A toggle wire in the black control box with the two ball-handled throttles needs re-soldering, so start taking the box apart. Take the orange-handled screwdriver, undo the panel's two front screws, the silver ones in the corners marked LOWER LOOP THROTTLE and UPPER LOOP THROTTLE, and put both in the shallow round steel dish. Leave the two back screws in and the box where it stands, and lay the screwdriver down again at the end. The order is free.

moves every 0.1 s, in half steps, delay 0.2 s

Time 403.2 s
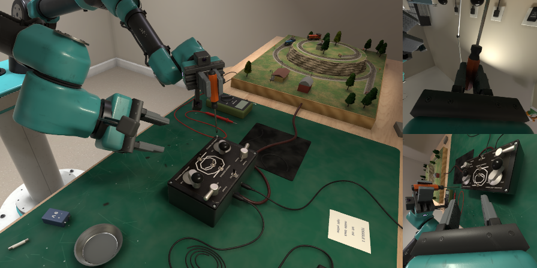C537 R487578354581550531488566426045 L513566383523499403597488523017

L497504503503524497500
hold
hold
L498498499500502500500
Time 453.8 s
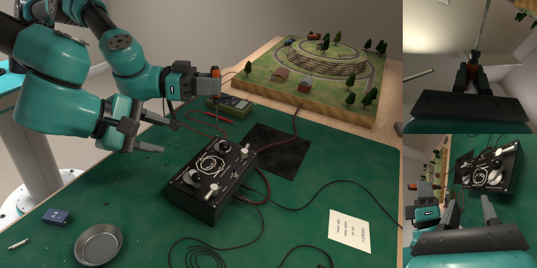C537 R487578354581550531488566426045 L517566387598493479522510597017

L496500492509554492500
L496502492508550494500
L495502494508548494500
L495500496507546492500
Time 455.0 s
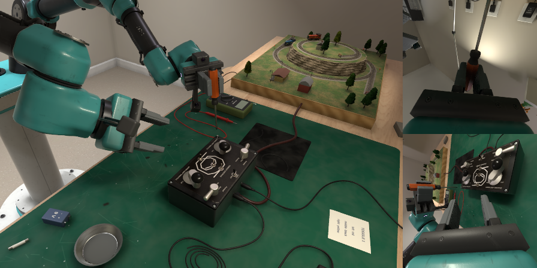C537 R487578354581550531488566426045 L514566383528494404595489529017

L494502500504538493500
L497504503504526495500
L497502503501514498500
hold
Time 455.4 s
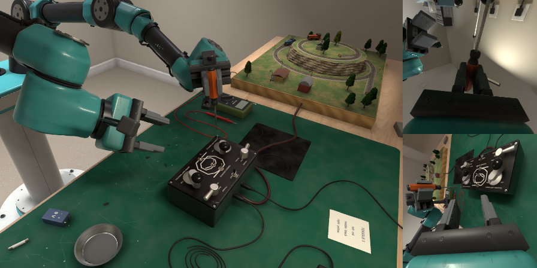C537 R487578354581550531488566426045 L512566383502498400599485502017

hold
hold
hold
L503510497
L506522494
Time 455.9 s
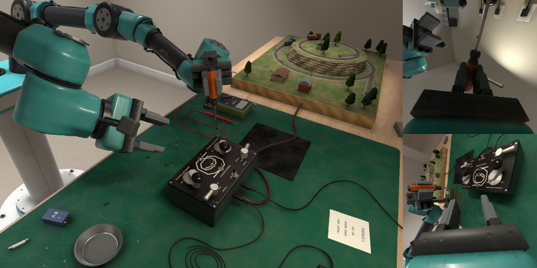C537 R487578354581550531488566426045 L512566383500497400599485500017

L506526495
L500520500
hold
L500510500
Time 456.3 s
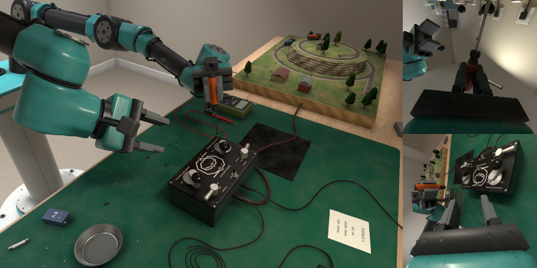C537 R487578354581550531488566426045 L513570383500497400599484500017

hold
L501510498502500501500
hold
hold
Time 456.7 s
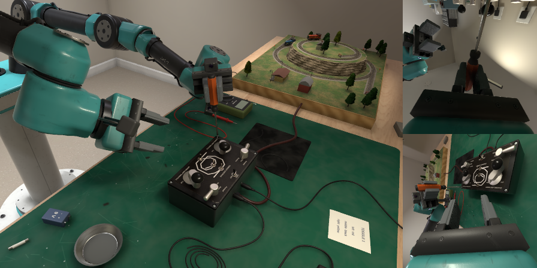C537 R487578354581550531488566426045 L513570383500497400599484500017

L504508499497494501500
L504508499497486501500
L504508501497476503500
L504508501496466505500
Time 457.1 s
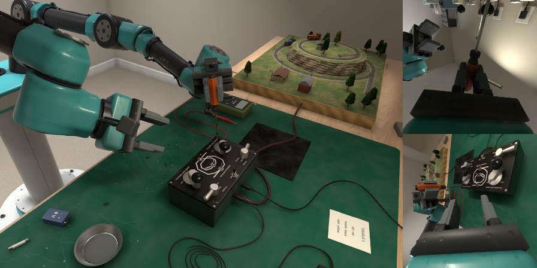C537 R487578354581550531488566426045 L513570383503496400599485503017

L506508502494460505500
L506508500496456507500
L508508500495454509500
L508508502493456508500
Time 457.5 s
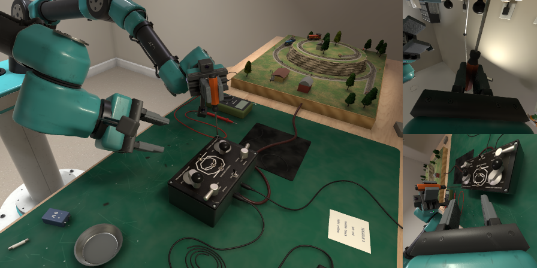C537 R487578354581550531488566426045 L515570383532491406594489533017

L507508504493456508500
L505508504493456508500
L505508504494456506500
L505508504495454509500
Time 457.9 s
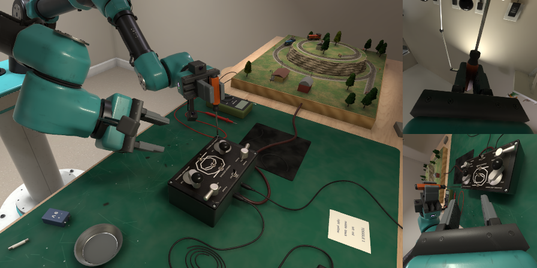C537 R487578354581550531488566426045 L516570384558489419581495558017

L507510504493452508500
L505510506493452508500
L505510506491448510500
L504510508491444510500
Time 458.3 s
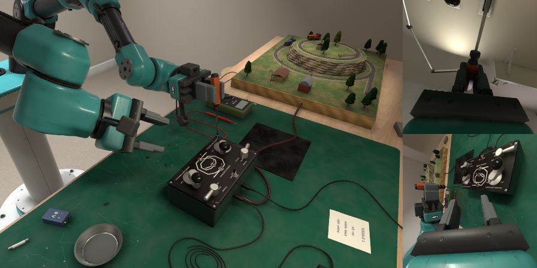C537 R487578354581550531488566426045 L517570385582489444557502582017

L504510508491442510500
L502510507493452508500
L501508504494466506500
L501500503497480503500
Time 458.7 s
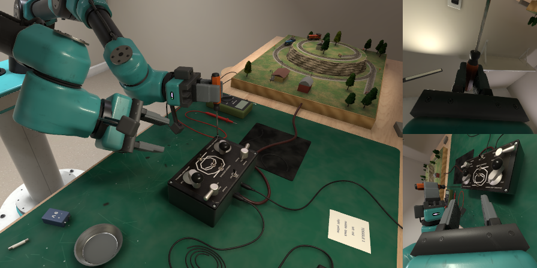C537 R487578354581550531488566426045 L517570387598492481519510598017

L500488500499494502500
L501484498503512499500
L499490496506530495500
L500498494506544494500
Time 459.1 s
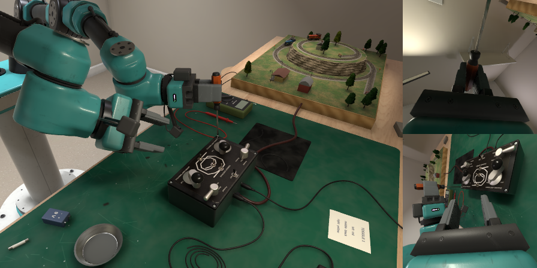C537 R487578354581550531488566426045 L518569387599494492509513599017

L497498491509550492500
L496500492509552492500
L495500494508550494500
L495500494508548494500
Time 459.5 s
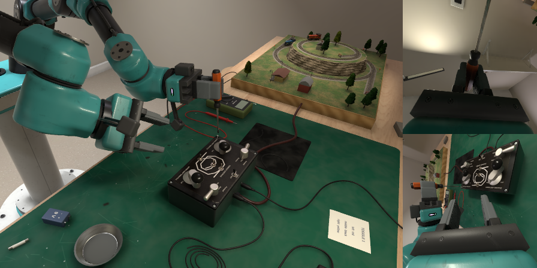C537 R487578354581550531488566426045 L517568385591490459541506591017

L495500494509546492500
L495502494507544492500
L495498496506544494500
L495498496506544494500
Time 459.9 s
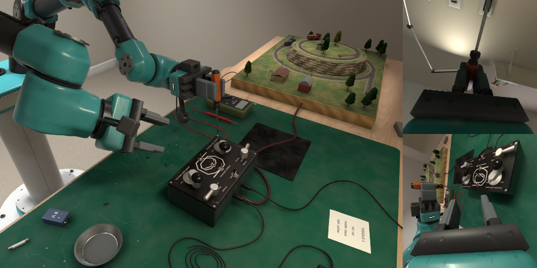C537 R487578354581550531488566426045 L516568384570490429571498571017

L495500496506544494500
L493502496506544494500
L492502498505544491500
L494502498505544491500
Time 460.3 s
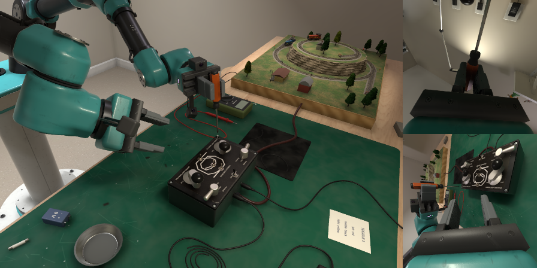C537 R487578354581550531488566426045 L515568383540492409591491540017

L496504499506544494500
L496504501504538495500
L495504503504528495500
L495504503501518496500
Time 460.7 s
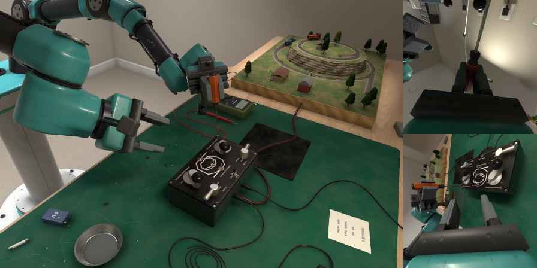C537 R487578354581550531488566426045 L514569382510496401598486510017

L499512502
L500516500
L500510500
hold
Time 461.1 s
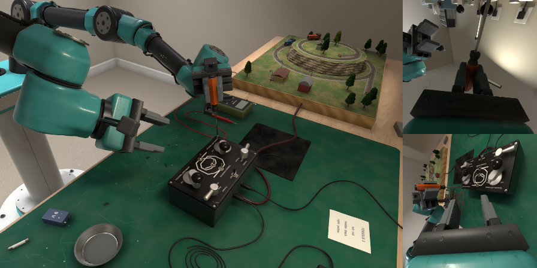C537 R487578354581550531488566426045 L513570383502496400599484502017

hold
L503510499500496500500
L502510501497490501500
L504508499497478503500
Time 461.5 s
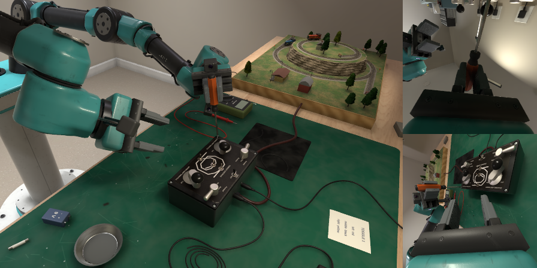C537 R487578354581550531488566426045 L513570383503496400599485503017

L506508500496466505500
L506508500494458506500
L508508500494456506500
L508508500495456509500
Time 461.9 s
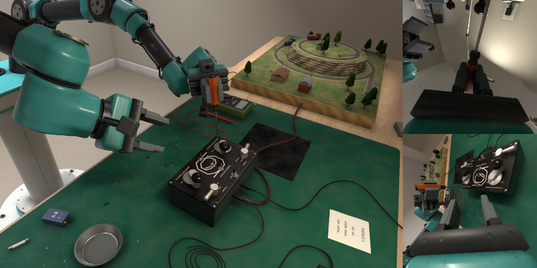C537 R487578354581550531488566426045 L514570383525492403596488526017

L508508502493454508500
L508508502493452508500
L508508502493452508500
L505510504493452508500
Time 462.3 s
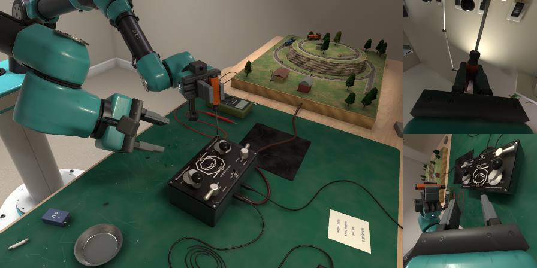C537 R487578354581550531488566426045 L516570384555489417583494556017

L505510504493452508500
L505510504493452508500
L505510504493452508500
L506510506491448508500
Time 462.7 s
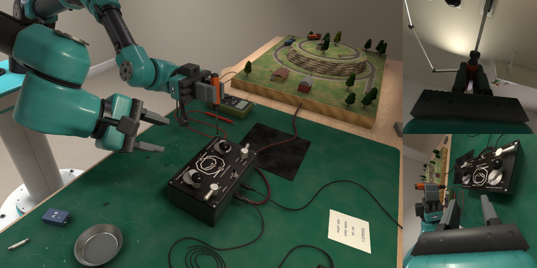C537 R487578354581550531488566426045 L517570385581488442558502581017

L506510508491442510500
L504510508491444510500
L501510504494456506500
L501508504494470505500
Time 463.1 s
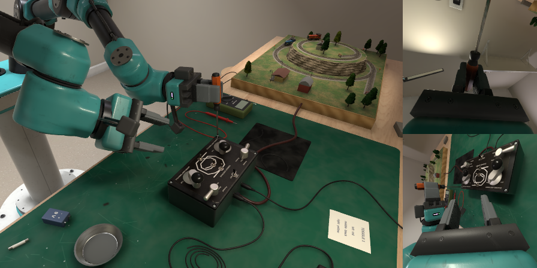C537 R487578354581550531488566426045 L518570387597491479521510597017

L499496502497484503500
L500486500500498500500
L499486496503518497500
L500494494506534495500
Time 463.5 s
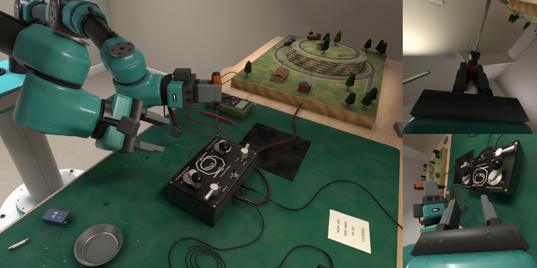C537 R487578354581550531488566426045 L518569387599492490511512599017

L498498493508544494500
L497500491511552493500
L496500492509554492500
L495500494508550494500
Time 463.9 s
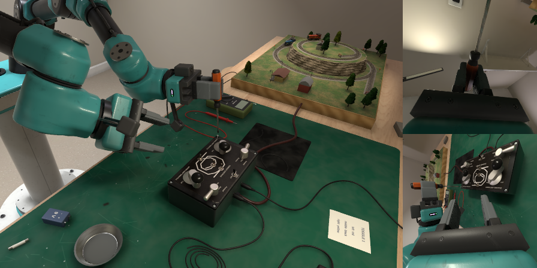C537 R487578354581550531488566426045 L517568386591490461540506591017

L495500494508548494500
L497500495506544494500
L495500494506544494500
L495498496507544492500
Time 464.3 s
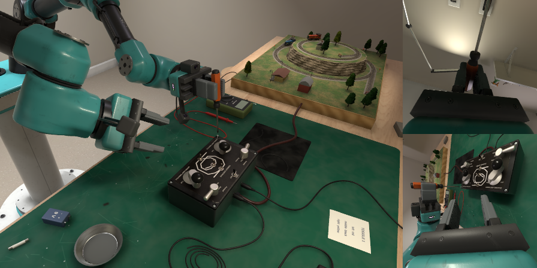C537 R487578354581550531488566426045 L516568384568490427573498569017

L493500496507544492500
L493500496506544494500
L494500498506544494500
L494502498507544492500
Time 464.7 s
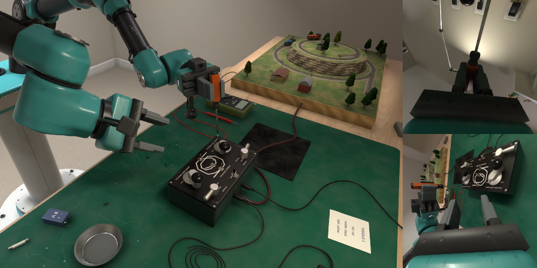C537 R487578354581550531488566426045 L515568383544491411589492545017

L494504498504542493500
L494504498504542493500
L496504501504536495500
L497504503503524497500
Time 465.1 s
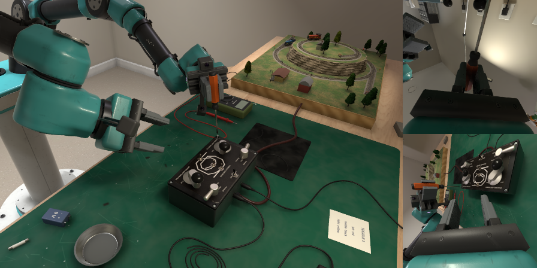C537 R487578354581550531488566426045 L514569382513495401598486514017

L497508503501514496500
L499514502
L500514500
hold
